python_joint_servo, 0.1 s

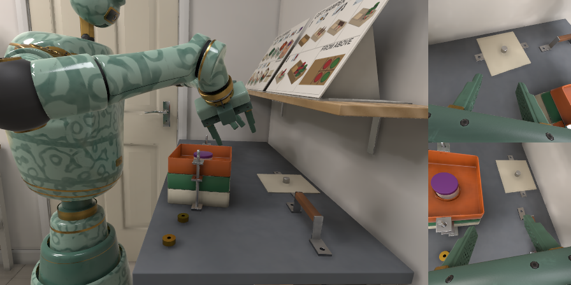R joints 78 67 -60 109 120 -76 -36, 518 -243 220, 36 56 -75, 91 -3 41, 75. L joints 102 47 -98 116 71 -60 70, 563 122 185, 63 -35 -69, -49 -87 0, 55. Torso joints 324. Base. Camera 459 -860 335, 2 98 -22, 100 -1 4
right.servo_j([1.369, 1.164, -1.054, 1.908, 2.099, -1.318, -0.622])
right.gripper.move(0.075)
left.servo_j([1.781, 0.823, -1.711, 2.023, 1.246, -1.051, 1.215])
left.gripper.move(0.055)
torso.move(0.324)
base.move(0.000, 0.000, 0.000)

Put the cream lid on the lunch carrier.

right.servo_j([1.371, 1.161, -1.055, 1.913, 2.094, -1.319, -0.614])
left.servo_j([1.779, 0.830, -1.710, 2.024, 1.245, -1.046, 1.209])
base.move(0.003, -0.042, 0.027)
